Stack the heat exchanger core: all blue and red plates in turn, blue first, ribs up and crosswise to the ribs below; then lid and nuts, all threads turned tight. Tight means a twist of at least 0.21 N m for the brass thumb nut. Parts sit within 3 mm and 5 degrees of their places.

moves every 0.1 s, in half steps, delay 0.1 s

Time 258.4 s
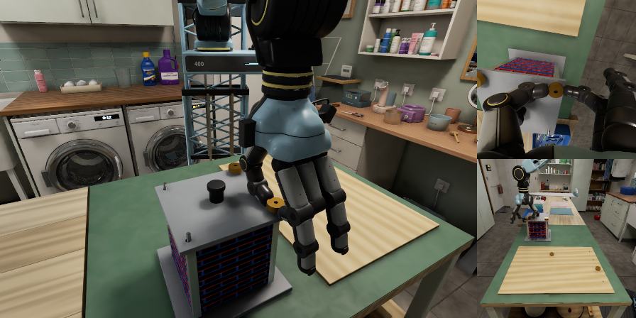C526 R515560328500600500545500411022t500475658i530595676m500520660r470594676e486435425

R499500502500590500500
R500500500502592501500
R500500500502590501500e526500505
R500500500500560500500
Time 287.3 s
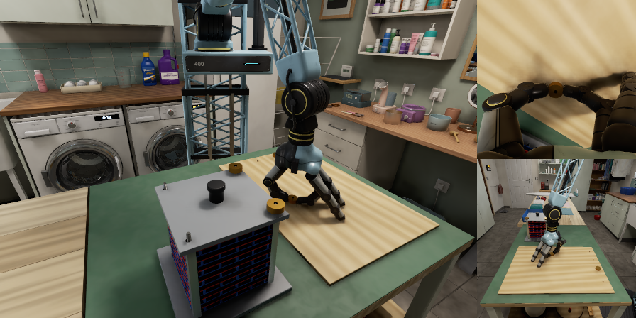C526 R539601390500600500593499464022t500474657i530620661m500520659r470620661e504429431

R500492500t500505498i500492506r500492506
R500484500i500492505r500492505
R498468499i500492505r500492505
R500448497i500492505r500492505
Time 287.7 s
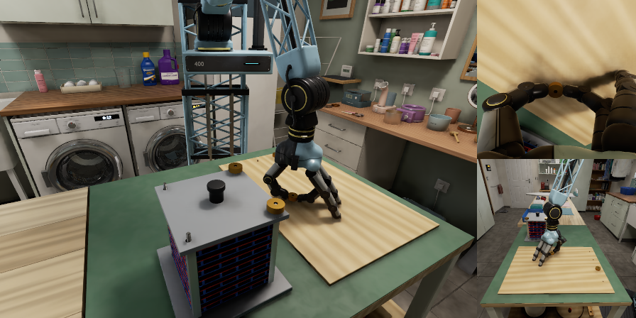C526 R539598390500600500593499464022t500475657i530609668m500520659r470609668e503428432

R495418494502498501500i500492505r500492505
R491394488i500492505r500492505e452434534
R482380474500496500500i500493503r500493503
R473378460500494500500
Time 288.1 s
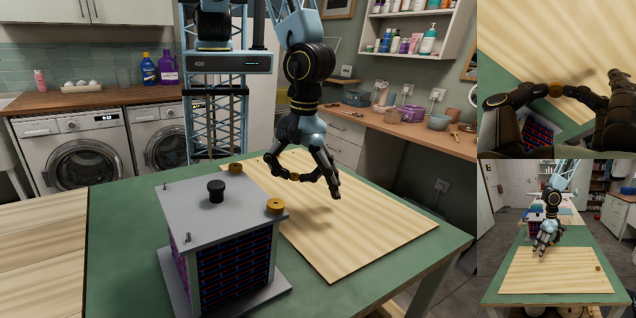C526 R537579388500600500594500465022t500475657i530600674m500520659r470600674e497417437

R462386444502494501500
R453398430503494500500i500497501r500497501
R443414417501494498500
R435430406500494500500
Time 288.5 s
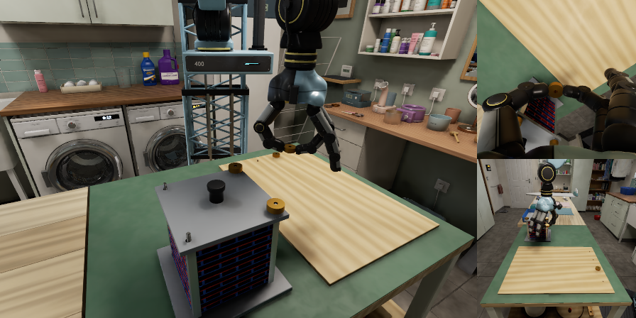C526 R529556375500600500595500470022t500475657i530596676m500520659r470596676e484406444

R430448400502494501500
R427462395502494501500
R425476391500494500500
R425484391498494499500
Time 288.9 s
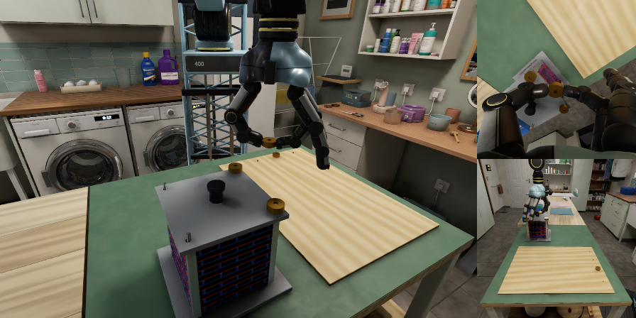C526 R513545353500600500597500474022t500475657i530594676m500520659r470594676e474409441

R425494391498494499500
R425500391499496502500
R425506391499498502500
R428510396
